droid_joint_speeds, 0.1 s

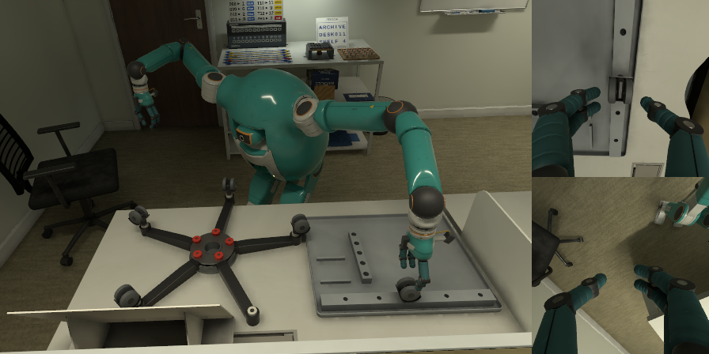R joints 114 139 -85 130 107 -86 -84, 281 -473 192, 1 0 -100, -18 98 0, 38, tips 0 -28 146, 12 27 147, -12 27 146. L joints 84 115 -86 68 -64 73 11, 345 729 126, -3 6 -100, 76 65 2, 56, tips 0 37 146, 12 -36 147, -12 -36 147. Torso joints 381. Base. Camera 1059 845 872, -63 -53 -56, -63 78 -3

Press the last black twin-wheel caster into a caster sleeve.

[0.00, 0.02, -0.01, 0.00, 0.00, 0.00, -0.02, 0.70, 0.000, 0.000, 0.000, 0.000, 0.000, 0.000, 0.000, 0.000, 0.000, -0.15, -0.06, -0.12, 0.04, 0.13, -0.26, -0.03, 0.56, 0.000, 0.000, 0.000, 0.000, 0.000, 0.000, 0.000, 0.000, 0.000, 0.000, 0.000, 0.000, 0.00]
